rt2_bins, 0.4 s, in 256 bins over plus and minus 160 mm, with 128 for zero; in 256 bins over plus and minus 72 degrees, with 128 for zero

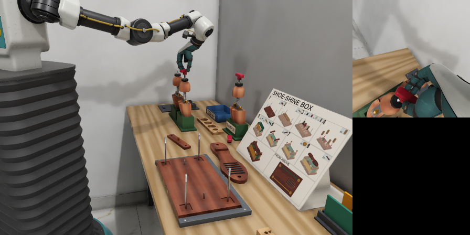R 576 -387 303, 0 0 -100, 25 97 0, 19, tips 15 29 124, 24 64 125, 6 63 126, -10 40 66, -22 39 59. Base. Camera -636 -1089 536, 80 50 -33, 53 -85 -1

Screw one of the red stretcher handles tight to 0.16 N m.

0 127 128 128 128 128 99 246 129 130 127 128 126 128 128 126 127 128 128 128 128 128 128 128 128 128
